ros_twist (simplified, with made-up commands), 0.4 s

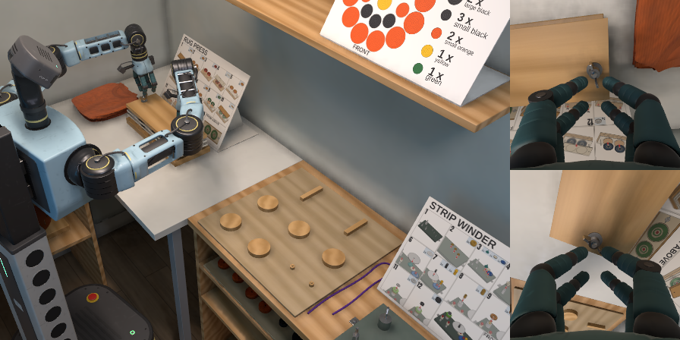R 550 -67 134, 2 -8 -100, 97 24 0, 16, tips 18 -16 131, 19 16 131, -19 15 131, -19 -16 131. L 616 245 134, 8 -3 -100, 28 96 0, 17, tips 19 17 131, 19 -16 131, -19 -16 131, -19 16 131. Base. Camera -541 -1298 1257, 59 51 -63, 66 -75 1

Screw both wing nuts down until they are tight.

right_twist: {linear: {x: 0.012, y: 0.007, z: -0.001}, angular: {x: -0.01, y: 0.00, z: 0.77}}
right_gripper: {position: 0.017}
right_thumb: {thumb_x: 0.000, thumb_y: 0.000, thumb_z: 0.000}
right_index: {index_x: 0.000, index_y: 0.000, index_z: 0.000}
right_middle: {middle_x: 0.000, middle_y: 0.000, middle_z: 0.000}
right_ring: {ring_x: 0.000, ring_y: 0.000, ring_z: 0.000}
left_twist: {linear: {x: 0.000, y: 0.000, z: 0.000}, angular: {x: 0.00, y: 0.00, z: 0.00}}
left_gripper: {position: 0.017}
left_thumb: {thumb_x: 0.000, thumb_y: 0.000, thumb_z: 0.000}
left_index: {index_x: 0.000, index_y: 0.000, index_z: 0.000}
left_middle: {middle_x: 0.000, middle_y: 0.000, middle_z: 0.000}
left_ring: {ring_x: 0.000, ring_y: 0.000, ring_z: 0.000}
cmd_vel: {linear: {x: 0.000, y: 0.000}, angular: {z: 0.000}}
